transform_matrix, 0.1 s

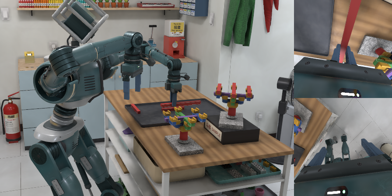R 378 -175 1143, 0 0 -100, 0 -100 0, 110. L 415 331 951, 1 -1 -100, 60 -80 1, 17. Base. Camera 885 -1493 1551, -31 91 -29, 95 33 2
right matrix: 1.000 0.000 0.000 0.378 0.000 -1.000 0.000 -0.175 0.000 0.000 -1.000 1.143; gripper: 0.110
left matrix: 0.798 0.602 0.008 0.415 0.602 -0.798 -0.008 0.331 0.001 0.011 -1.000 0.951; gripper: 0.017
base: 0.000 0.000 0.000

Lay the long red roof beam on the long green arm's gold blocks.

left matrix: 0.804 0.595 0.005 0.415 0.595 -0.804 0.000 0.310 0.004 0.003 -1.000 0.992; gripper: 0.014
